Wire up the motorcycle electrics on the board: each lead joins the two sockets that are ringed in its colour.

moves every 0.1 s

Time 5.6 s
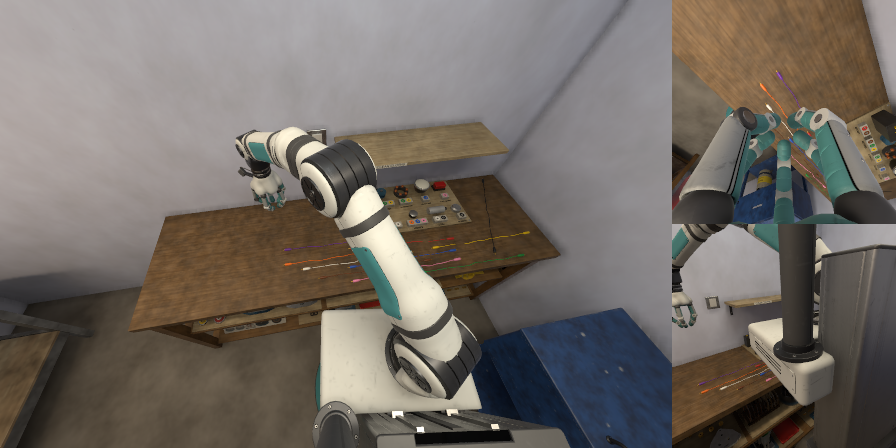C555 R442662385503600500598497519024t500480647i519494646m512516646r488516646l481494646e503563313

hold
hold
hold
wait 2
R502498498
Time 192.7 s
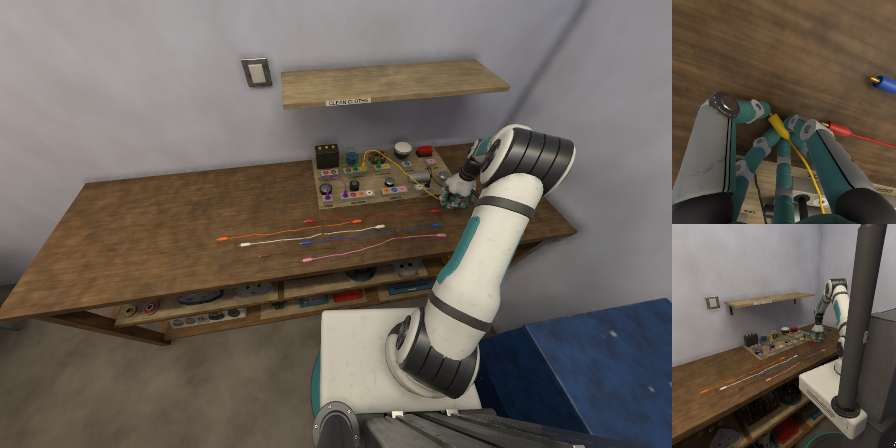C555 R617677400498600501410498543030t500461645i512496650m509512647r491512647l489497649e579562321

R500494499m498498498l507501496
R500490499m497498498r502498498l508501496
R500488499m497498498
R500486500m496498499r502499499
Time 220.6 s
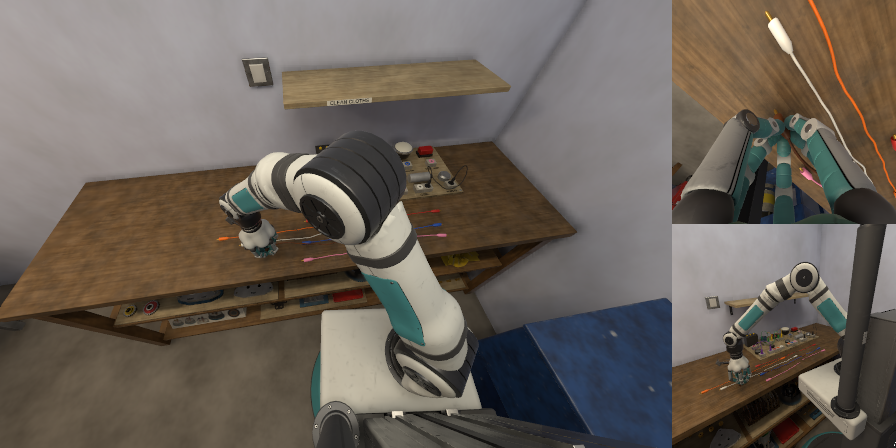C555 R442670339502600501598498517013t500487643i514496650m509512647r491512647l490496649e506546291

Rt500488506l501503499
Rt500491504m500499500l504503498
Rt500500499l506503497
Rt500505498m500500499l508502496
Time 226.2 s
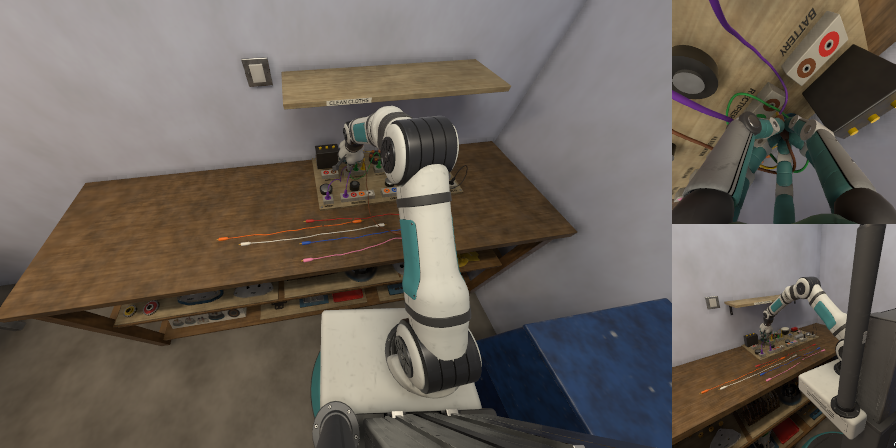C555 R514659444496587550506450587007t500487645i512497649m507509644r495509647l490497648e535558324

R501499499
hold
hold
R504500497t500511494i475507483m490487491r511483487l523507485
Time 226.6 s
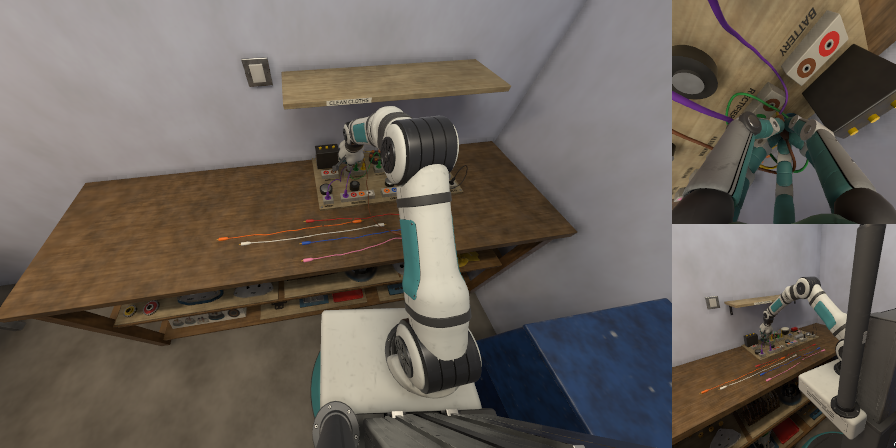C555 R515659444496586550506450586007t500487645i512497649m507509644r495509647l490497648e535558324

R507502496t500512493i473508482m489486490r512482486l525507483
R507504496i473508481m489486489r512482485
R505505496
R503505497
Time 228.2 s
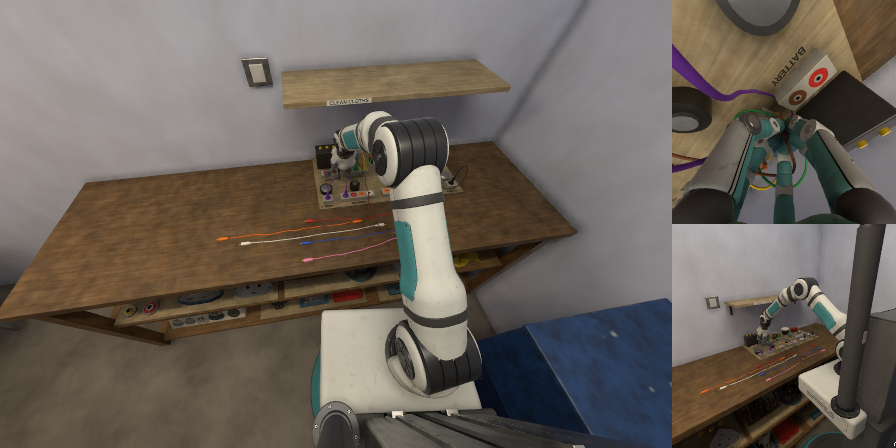C555 R507664441496586550506450586007t500487645i511497649m507509645r495509647l490497648e531559324

R500493498
R500486497
R500482496
R499478495
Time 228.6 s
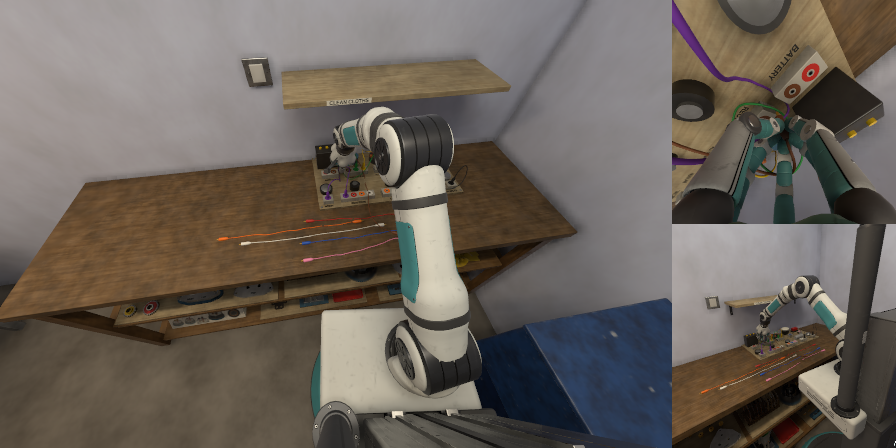C555 R507658440496586550506450586007t500487645i511497649m507509645r495509647l490497648e532556322

R499476494
R500475495
R502477495
R502486496
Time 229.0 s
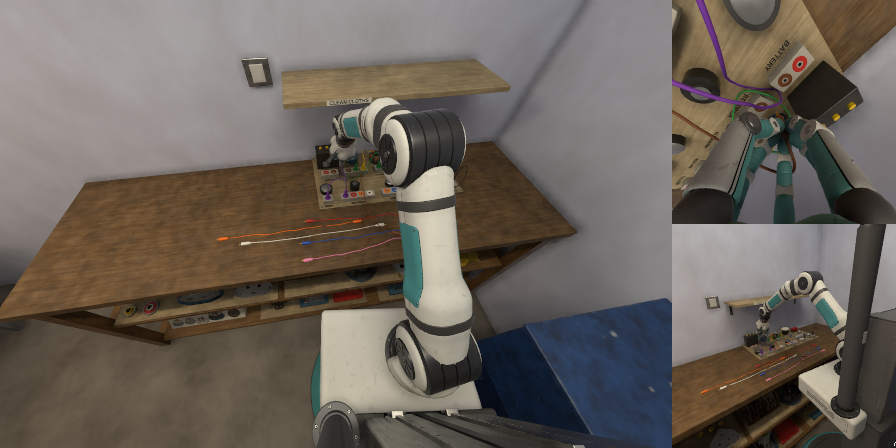C555 R506650438496586550506450586007t500487645i511497649m507509645r495509647l490497648e533552317

R501494498
hold
hold
hold
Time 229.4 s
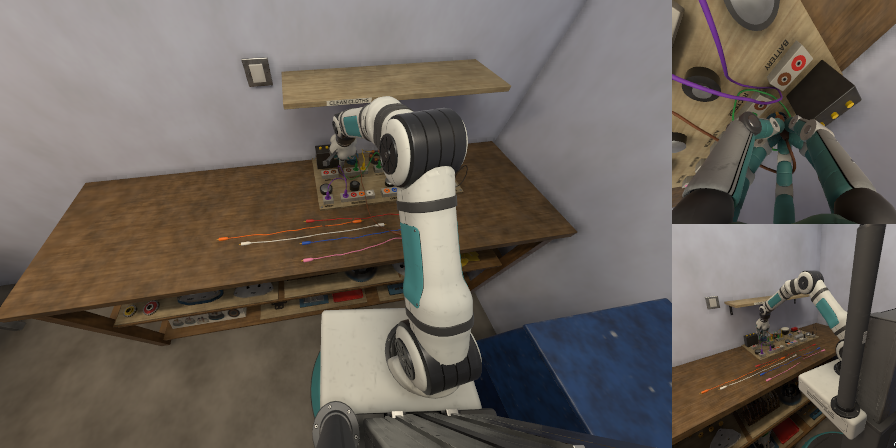C555 R506649438496586550506450586007t500487645i511497649m507509645r495509647l490497648e533551317

hold
hold
R506499504
R512500508i474508482r512483486l524507483
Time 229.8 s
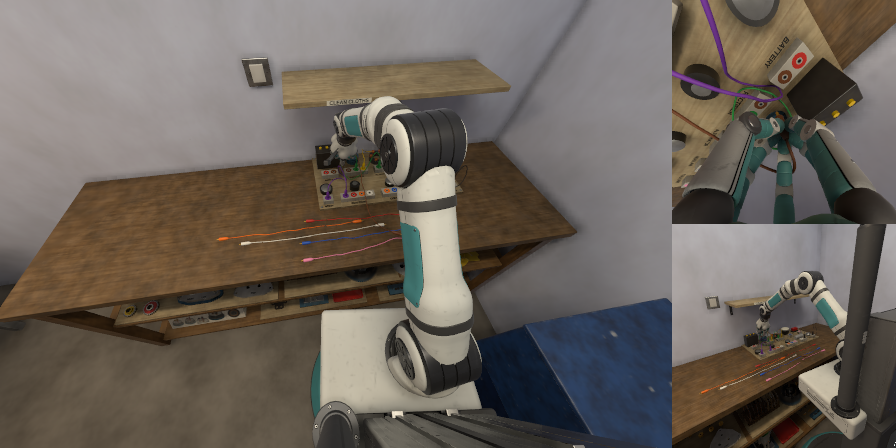C555 R507649439496586550506450586007t500487645i511497649m507509645r495509647l490497648e533552318

R517502510t500511494i475507483m491487490r511483487l523507484
R518505510i475507484m491488491r511484488l522507485
R515509508t500510494i476507484
R510513506
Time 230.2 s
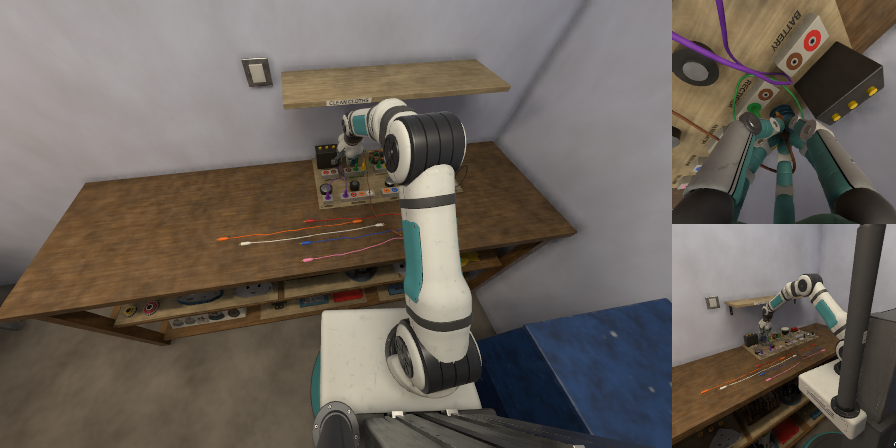C555 R513651443496586550506450586007t500487645i511497649m507509645r495509647l490497648e535555321

R506515502i476507485r510485488l522506486
R504515500
R502512499t500510495m492489492l521506486
R501510499
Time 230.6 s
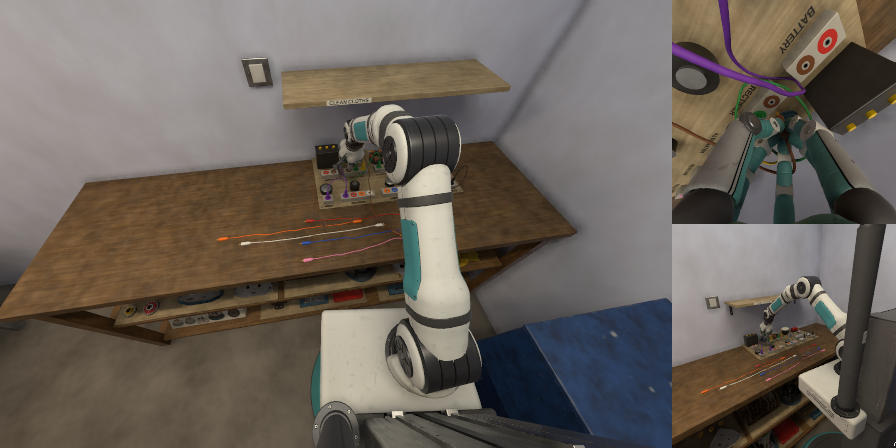C555 R515659444496586550506450586007t500487645i511497649m507509645r494509647l490497648e535557323

R501505499
hold
Ri476507486
hold
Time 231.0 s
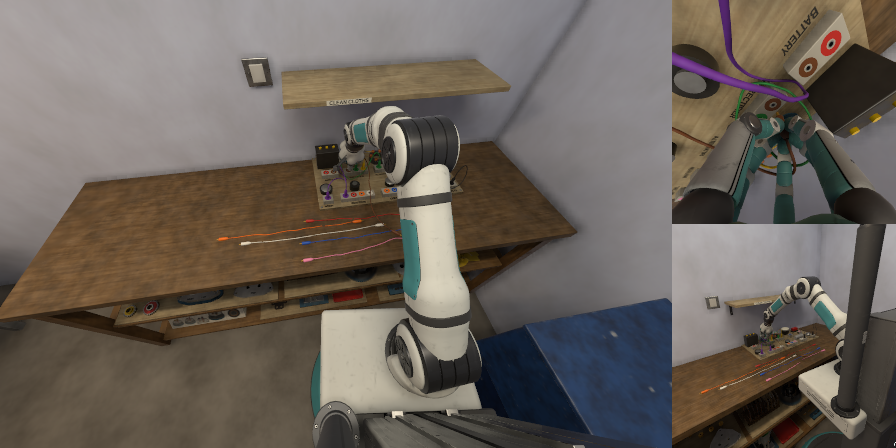C555 R515660444496586550506450586007t500487646i511497650m507509645r494509647l490497648e535558324

R500499499t500512493i473508483m490486490r512482486l524507484
R500502498499500499500t500515490i468509478m487483486r515479482l529509479
R500504497498500499500t500516490i467510477m487482485r515478481l529509478
R501505498498500499500
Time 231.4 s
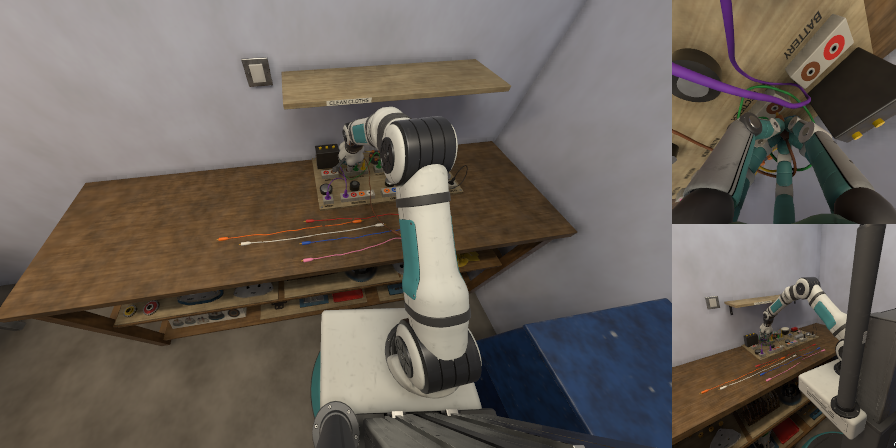C555 R515661444497587549506452587006t500488645i511498650m506509645r494509647l490498648e535558324

R501505499l530509478
R501505499
R501503499
R501503499
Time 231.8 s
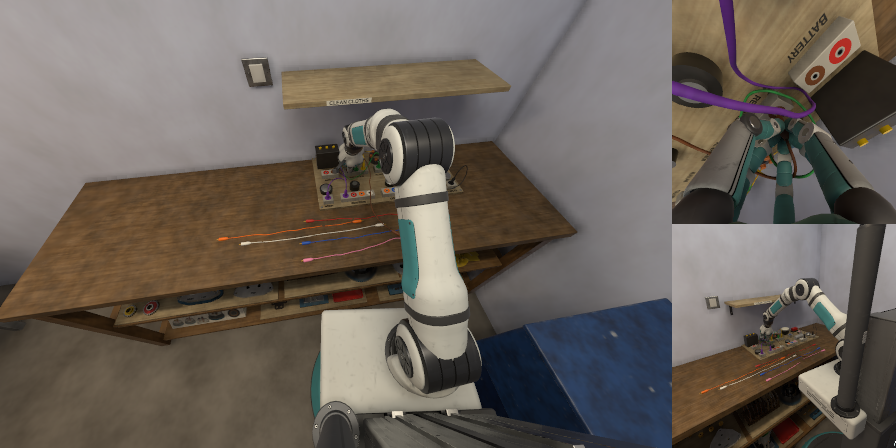C555 R515663444498588548505452588006t500488645i511498650m506509645r494509647l490498648e534559325

R501503499
R501503499
R501504499
hold
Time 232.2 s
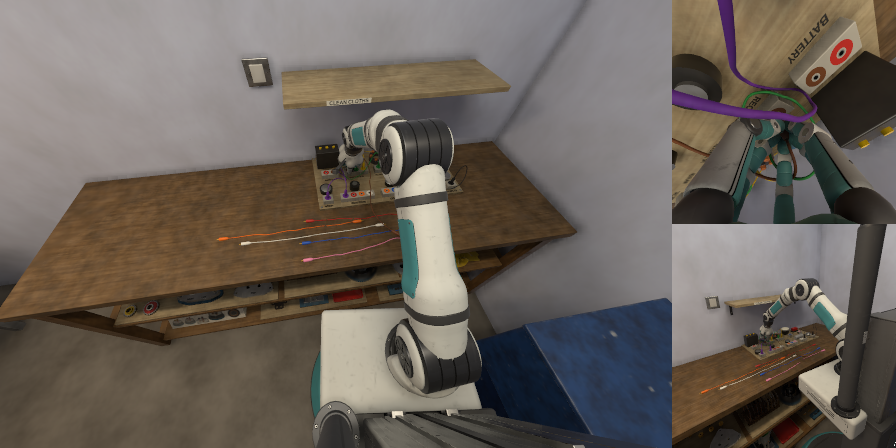C555 R515664444498587548505452587006t500488645i511498650m506509645r494509647l490498648e534560326

hold
hold
R501504499t500522484i458512464m482474475r521471470l538511466
R501506499t500524482i456513460m480472471r522468466l541512462
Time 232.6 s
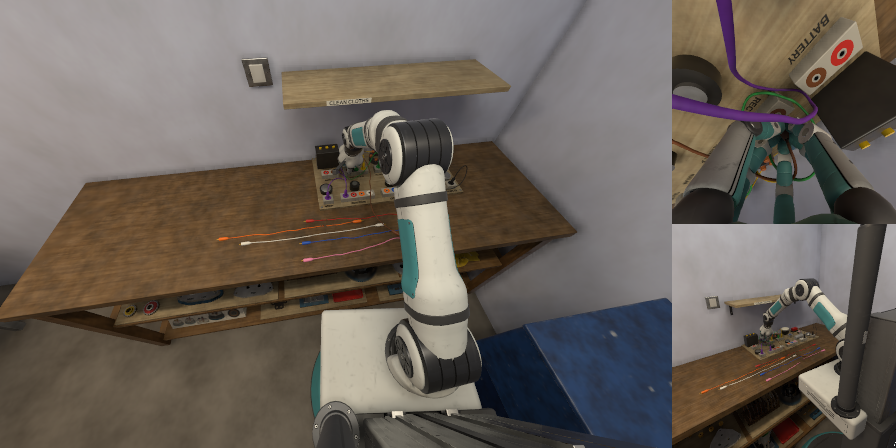C555 R515664444498587549505452587006t500489645i511498650m506509645r495509647l490498648e534560326

R501507500i455513459r522468465l541512461
R501509500t500524482m480472470
R501510500
R501511500
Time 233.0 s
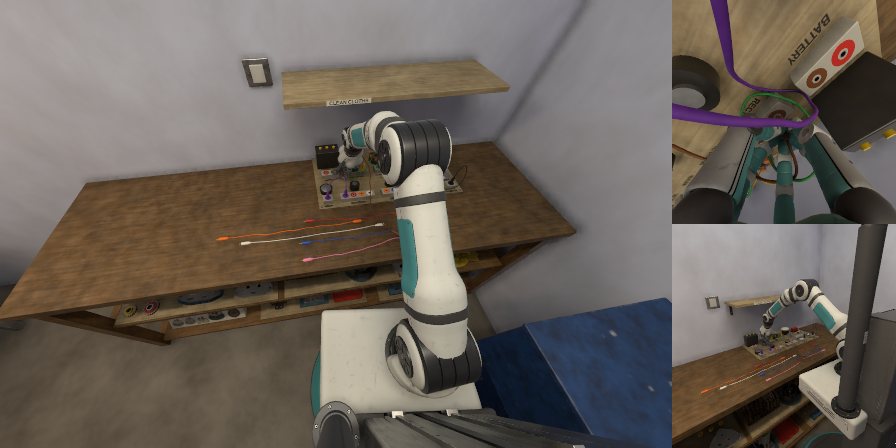C555 R514665445498587549505451587006t500489644i510499650m506510645r495509647l490499648e534561327

R502513500
R502511501
hold
R501511501
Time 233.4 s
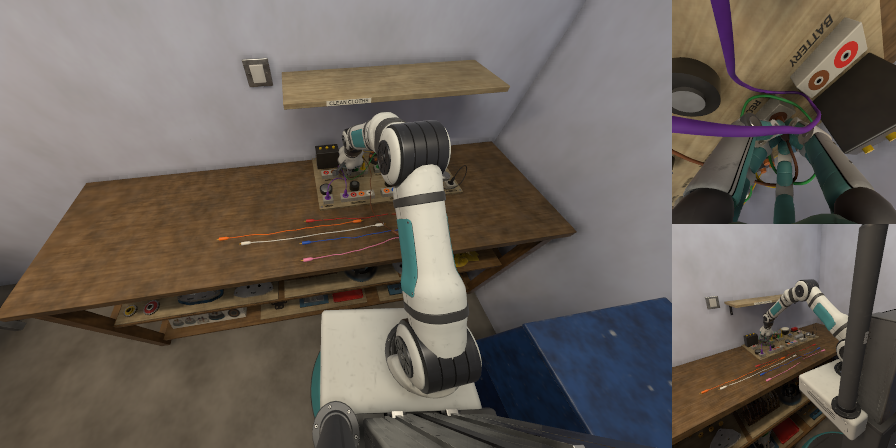C555 R514666445498587549505451587006t500490644i510499650m506510645r495509647l490499648e534561328

hold
hold
R501507500
R501504499
R501501499
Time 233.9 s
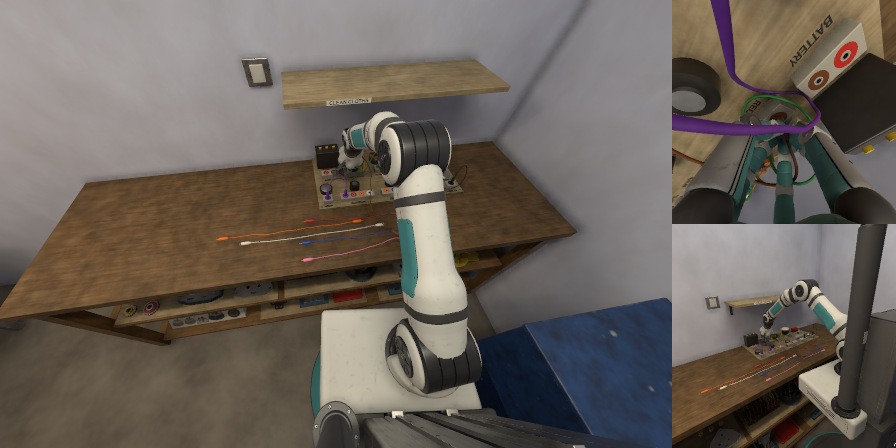C555 R514666444498587548505452587006t500489644i510499650m506510645r495509647l490498648e534561327

R501499498
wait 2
R501500499t500523483i456512460m480472471r522468466l541511462
R501501499t500516489i466509472m485479480r517475476l531508474
Rt500503498i488502489m496493495r505492492l510502491
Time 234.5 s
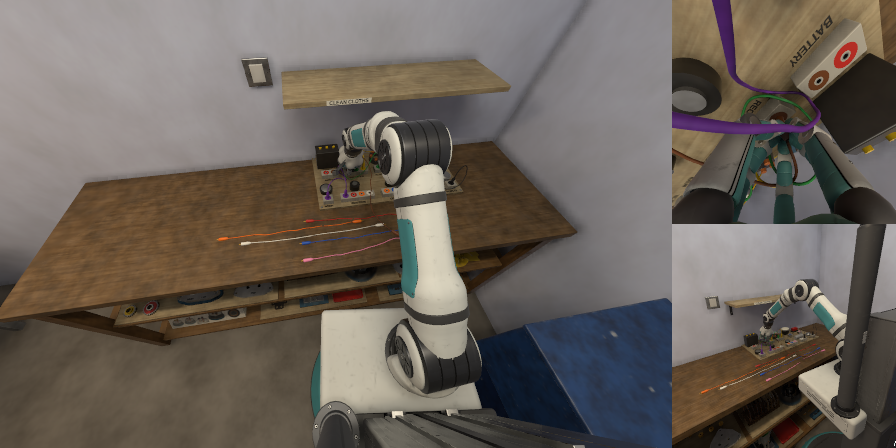C555 R515666444498588548505452588005t500489644i511499650m506509645r495509647l490498648e534560326

Rt500493502i506496496m504505501r495505499l494496498
Rt500491503i508495497m506507502r494507500l491496499
R501499497t500491503i509495498m506507503r494507501l491495500
R501494494i507497500r494507501l493497500
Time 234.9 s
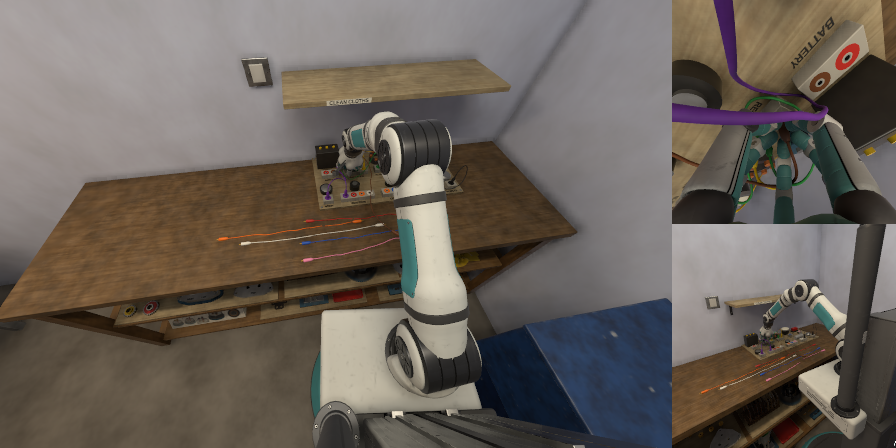C555 R515666443498588548505452588021t500481647i517495646m511515646r490514646l483495646e534560326

R501489489t500499500i502499501m501501501l498499501
R500487484
R500486479m499499499r499501500l501501500
R500482474r502498501
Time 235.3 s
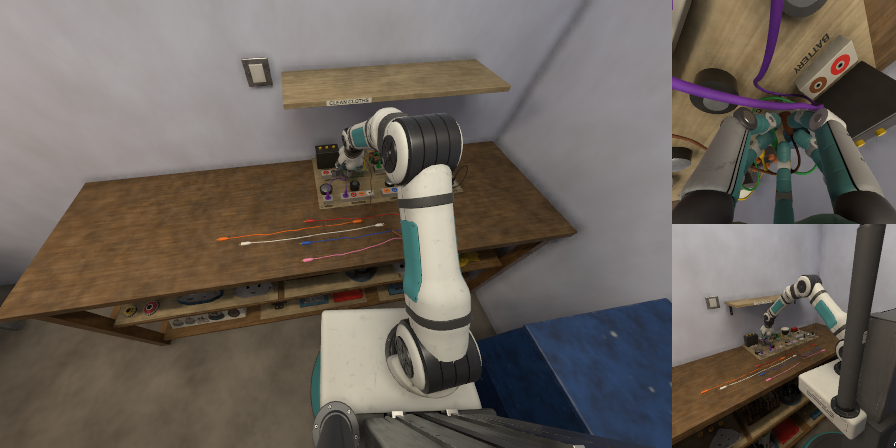C555 R514661437498588548505452587026t500480647i519494647m512516647r486519646l481494647e535555321

R499479468t500501500
R499475461r502497500
R499472456
R499471453
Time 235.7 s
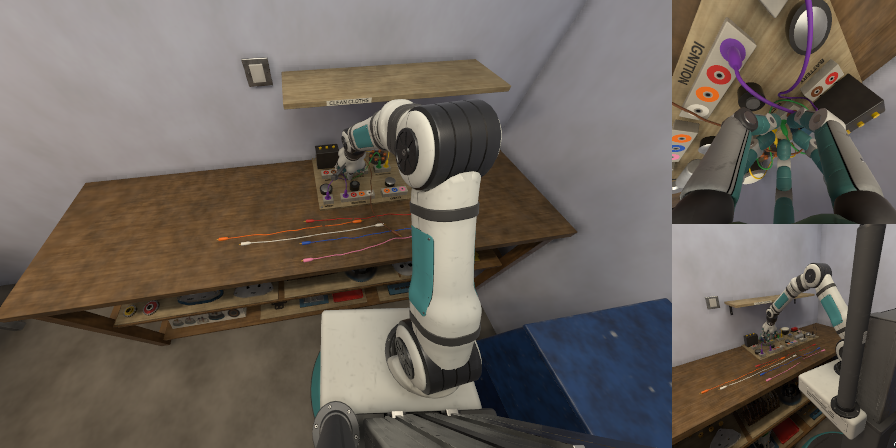C555 R514651422498587549505451587023t500481647i519494647m511516646r488516647l481494646e536543306

R500472453
R508477453498497499500
R518484454496493498500
R527493460493488497500
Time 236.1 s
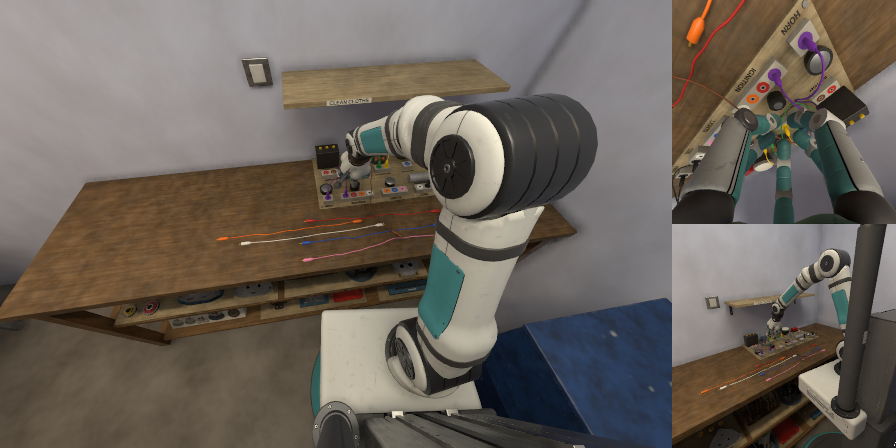C555 R517642402497588547500453588023t500481647i519494647m511516646r488516647l481494646e541533288

R532500466491484496500
R532504472491483495500
R530505475491483495500
R528504477491483496500
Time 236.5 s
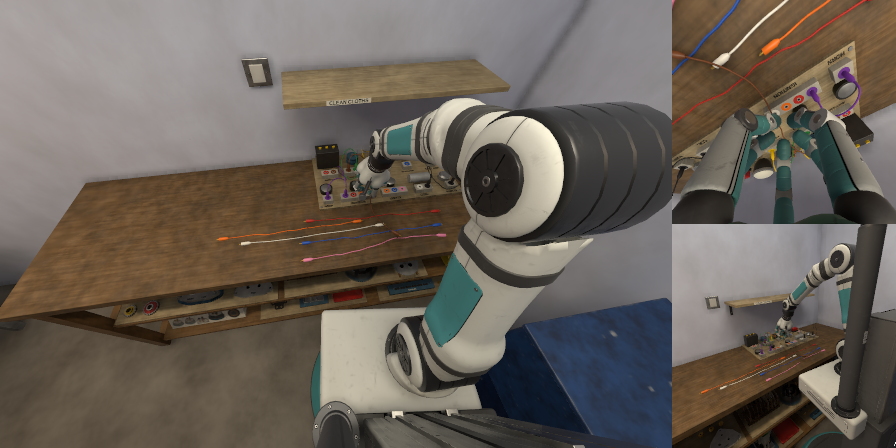C555 R528643390493593536479463591023t500481647i519494647m511516646r488516647l481494646e545531281

R528504478491483496500
R527504478492484495500
R527505478492484495500
R528505477492483495500
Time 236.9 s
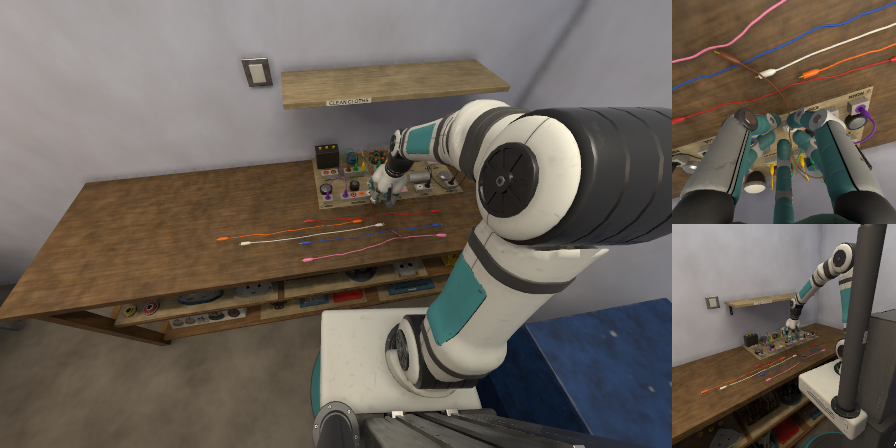C555 R540645380492597522455476586023t500481647i519494647m511516646r488516647l481494646e548531279

R529506477491483495500
R529510476491483495500
R527517476492484495500
R520524482493487496500
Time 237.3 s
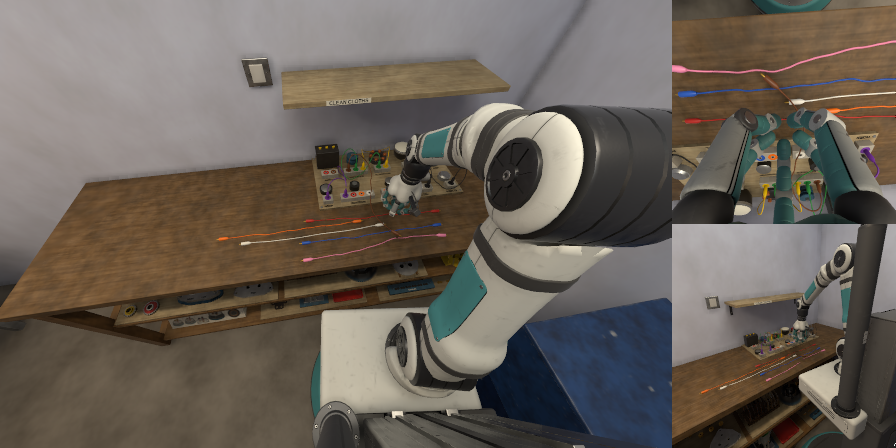C555 R552649370495600508433490574023t500481647i519494647m511516646r488516647l481494646e549531280

R512529490495490497500
R506528496497494498500
R502522498499497499500
R500512499
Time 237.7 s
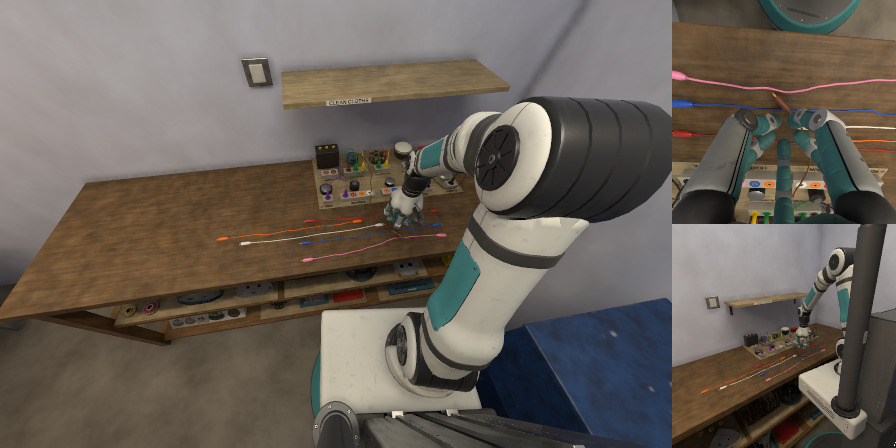C555 R557662366498600501424498564023t500481647i519494647m511516646r488516647l481494646e550533288

hold
hold
hold
Rt500488499i502500500m502502500r499502500l497499500
hold
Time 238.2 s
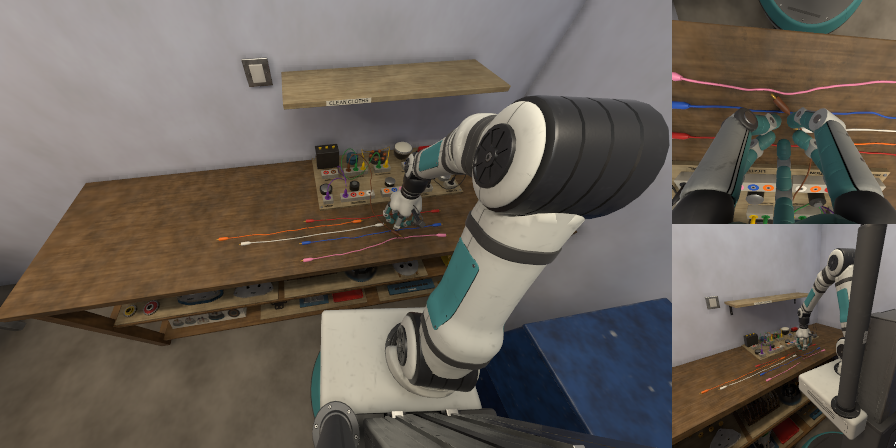C555 R557663366498600502424498564024t500479647i519494647m511516646r488516647l481494646e550533288

Rt500487500
Rt500491500
hold
hold
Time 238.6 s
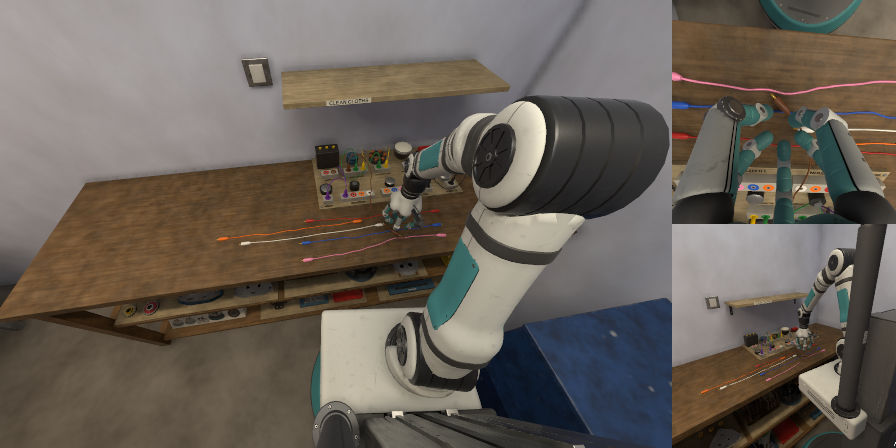C555 R557663366498600502424498564036t500465646i521493647m513518646r487517647l479493646e550533288

hold
hold
hold
Ri497501500l504501500
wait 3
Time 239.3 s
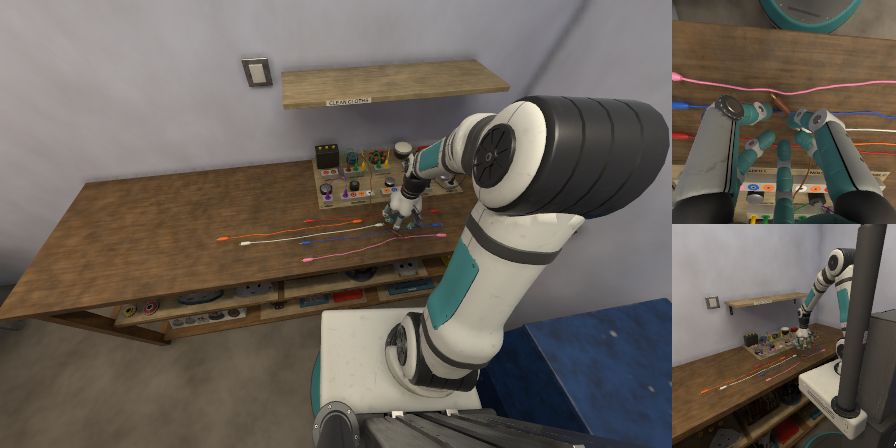C555 R557663366498600502424498564037t500464646i519494647m513518646r487518647l481494646e550533288

hold
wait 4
R500506499500499500500
R500512498500498500500
R500516498500496500500
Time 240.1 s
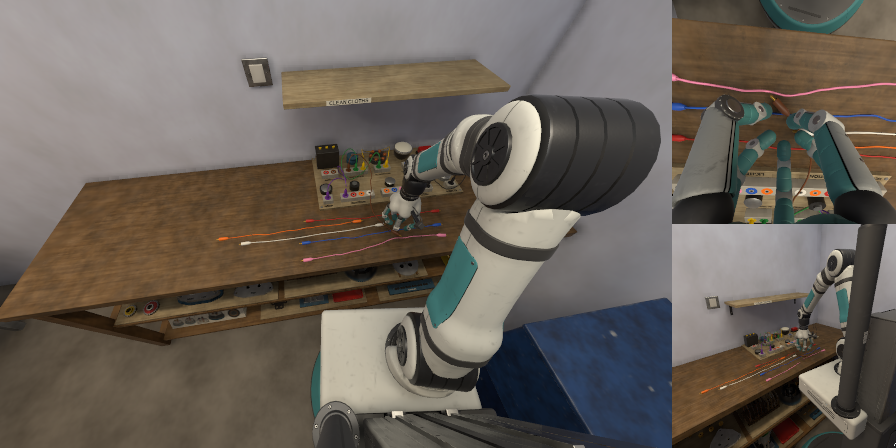C555 R556665366498600501423498563037t500464646i518494647m513518646r487518647l482494646e551534290

R499517498500496500500
R499516498500497500500
R500514498
R501511499
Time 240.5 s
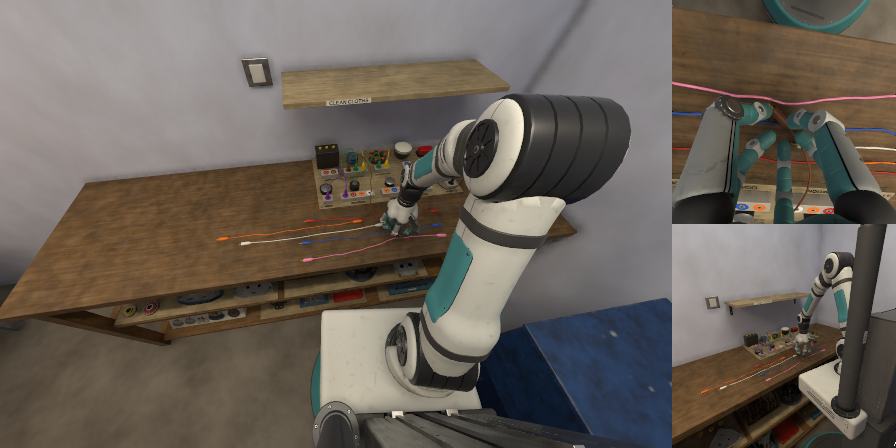C555 R556673366498600501420498560037t500464646i518494647m513518646r487518647l482494646e551536295

R501509499
R501507499
R500505499
R500504499
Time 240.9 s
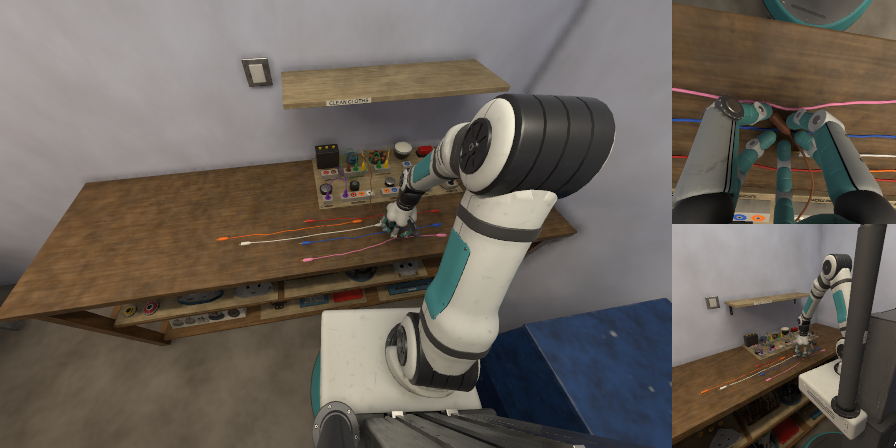C555 R556676366498600501420498560037t500464646i518494647m513518646r487518647l482494646e551537298

R500503499
Rt500500501
hold
hold
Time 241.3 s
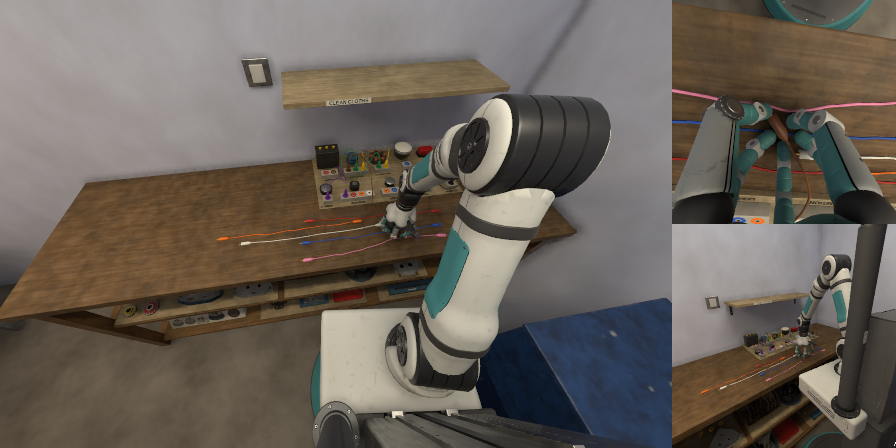C555 R556677366498600501420498560037t500464647i518494647m513518646r487518647l483494646e551537298

hold
Ri496501500m498497500r502497500l504501500
Rt500500499
Rm498497500r502497500
Ri496501500m498497500r502497500l504501500
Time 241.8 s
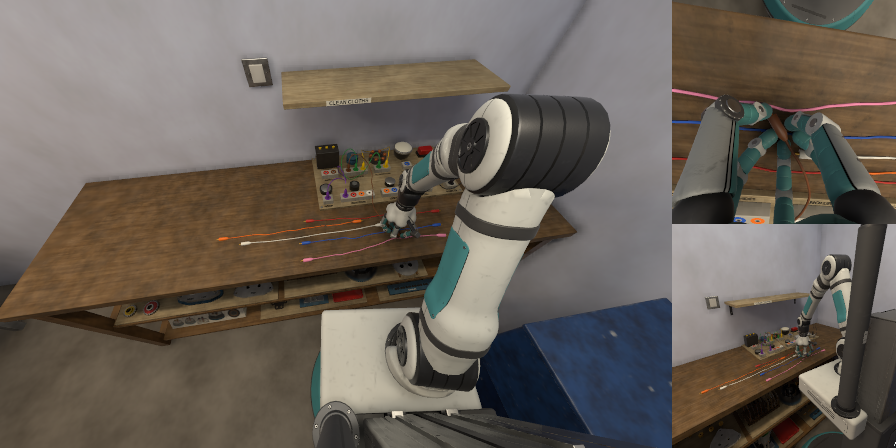C555 R556677366499600501420498560033t500464646i514495647m511515646r489515647l485495647e551537298

Rt500500499m498497500r502497500
Ri496501500m498497500r502497500
Rt500500501m498498500l503502500
Rt500499501i496501500
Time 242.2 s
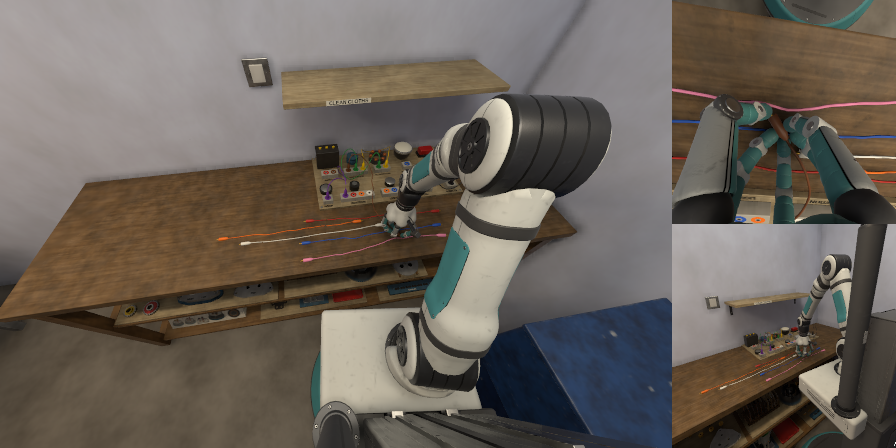C555 R556677366499600501420498560028t500464646i512496648m509512647r491512647l486495648e551537298

hold
Rl503503499
Ri495502498
Ri494502497l503503499
R500501499i492502496
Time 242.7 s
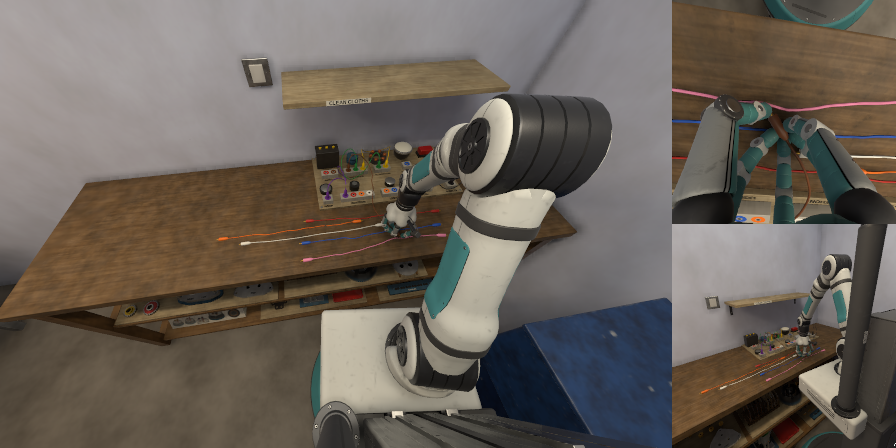C555 R556677366499600502420498560029t500463646i511497648m509512647r491512647l486495648e551537298

R500498499l503504499
R500495499
R500492499
R501488499
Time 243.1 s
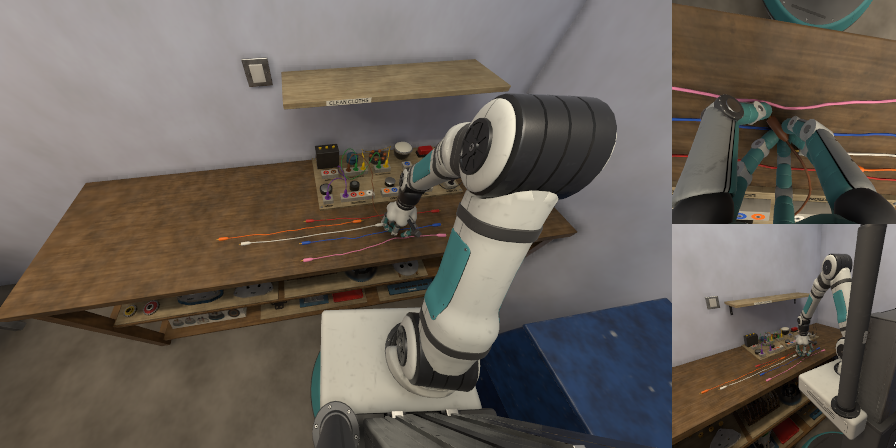C555 R556675366498600501420498560029t500463646i509497648m508512647r491513647l485498649e551537297

R501486499
R501486499
R500491499
hold
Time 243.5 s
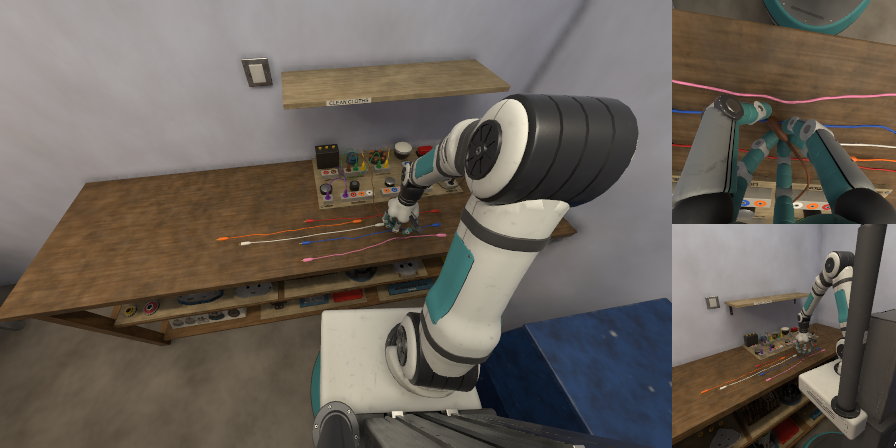C555 R556670366498600501420498560029t500463646i509497648m508512647r491513647l485498649e551535293

hold
hold
Rt500504502i497501498r502498498
Rr503496498
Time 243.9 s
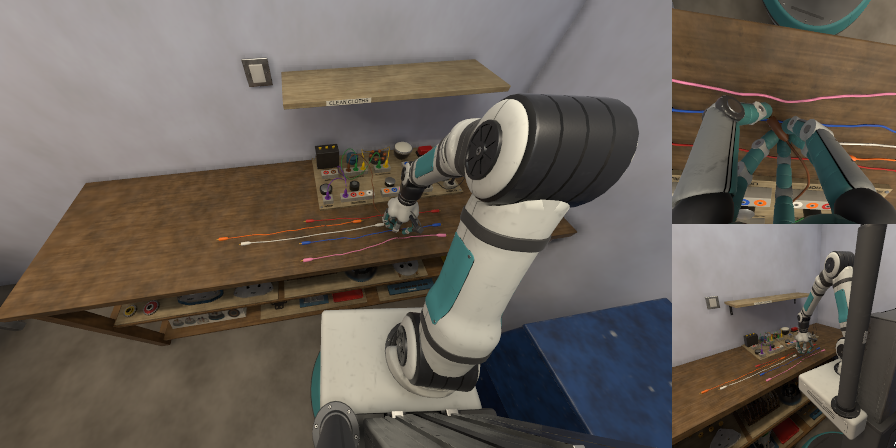C555 R556670366498600501420498560028t500465647i509497648m509512647r491513647l485498649e551535293

Rt500504502r503495497
Rt500505501i495502497r503495497
Rt500506500i493503496r503495497
Rt500507500r502495498
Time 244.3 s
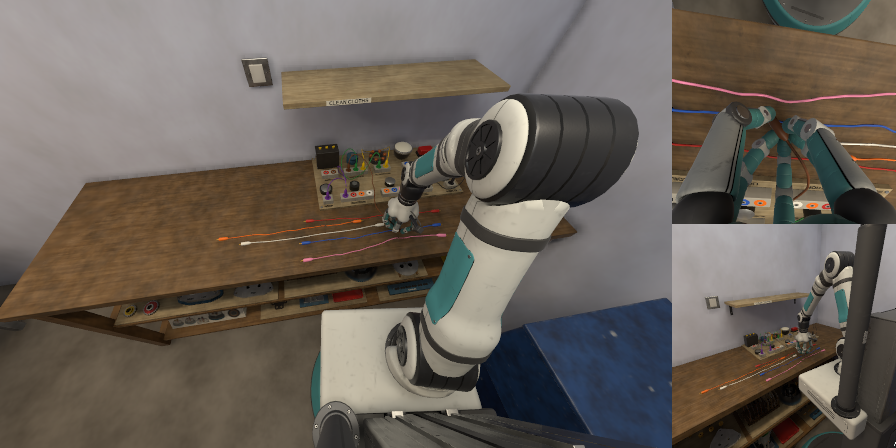C555 R556670366498600501420498560022t500471649i510497648m509512647r492511646l486498649e551535293

hold
hold
hold
hold
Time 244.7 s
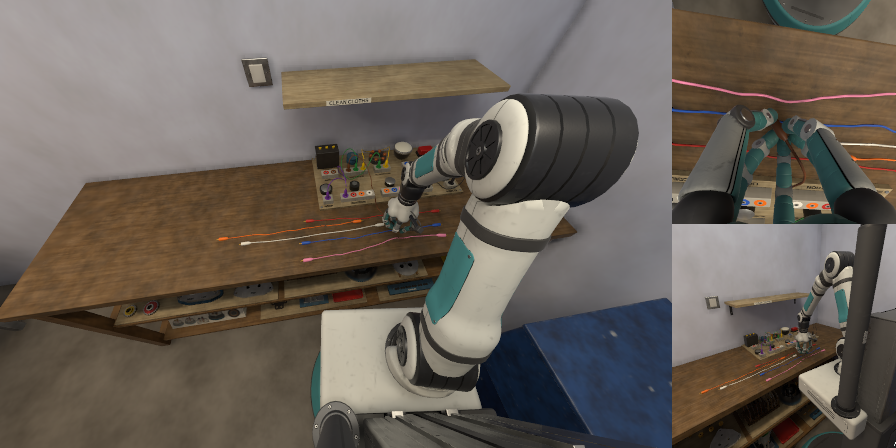C555 R556670366498600501420498560020t500474649i510497648m508512647r492510646l485498649e551535293

hold
Rt500511496i496501498r499502501
Rt500512496i495502497r498503501
Rt500512495i493502496r497504501
Rt500511495r499501500
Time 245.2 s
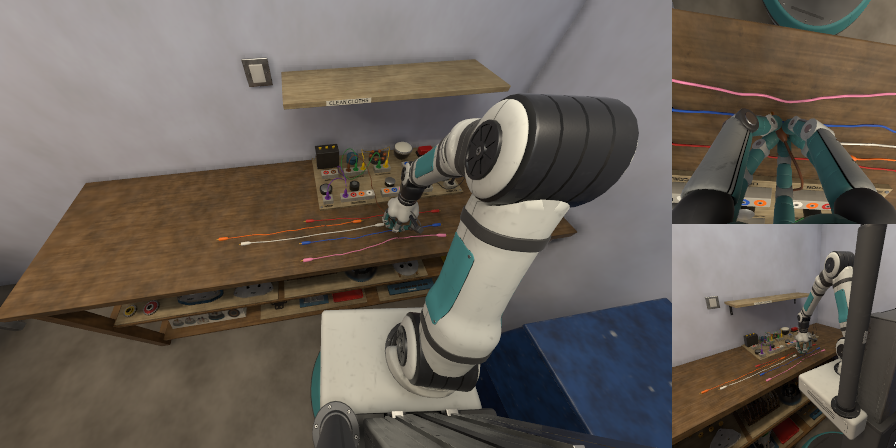C555 R556670366498600501420498560015t500484646i509498647m508512647r491513647l485500649e551535293

Rt500508497r500499500
Rt500504499i493500497
hold
hold
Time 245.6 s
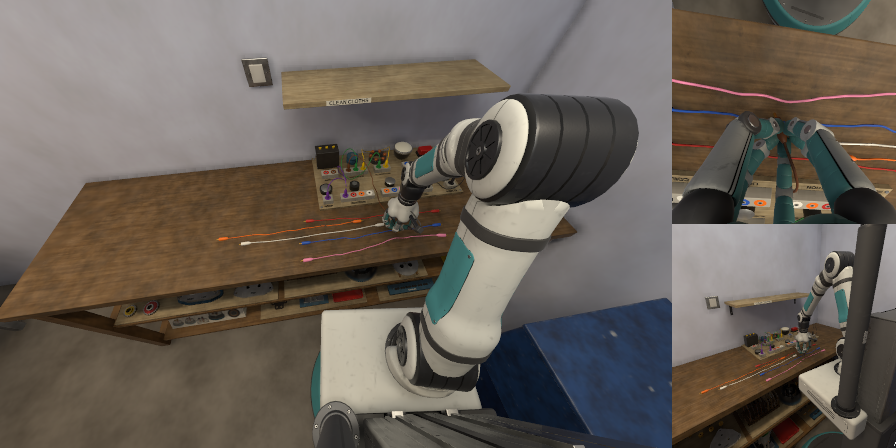C555 R556670366498600501420498560013t500487645i508498647m508513647r491514648l484500649e551535293

hold
hold
R501497499t500497502i499499500m498497500r501498499l507497498
R501494499m498495500
R501491499m497495500
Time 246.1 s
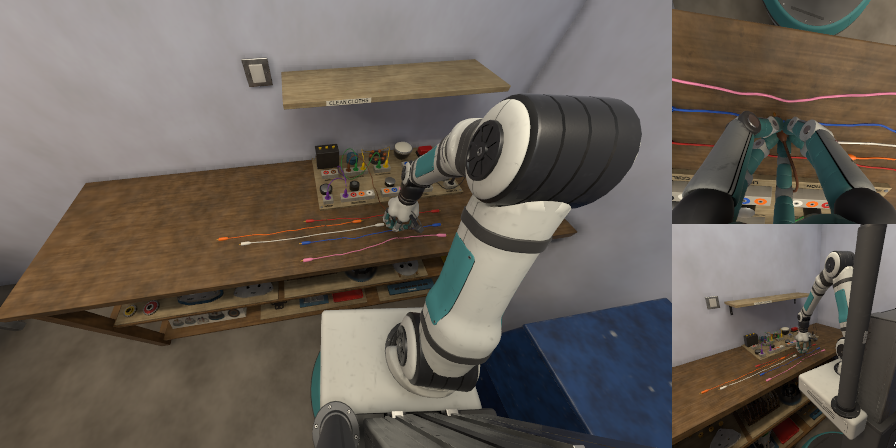C555 R556669366498600501420498560014t500485646i509497648m508512647r491513647l485498649e551535292

R500490499m497494499
R500488499m496493501l506499497
R501486499m495493501
R501485499t500508496i487505492m494490492r506492494l516503491
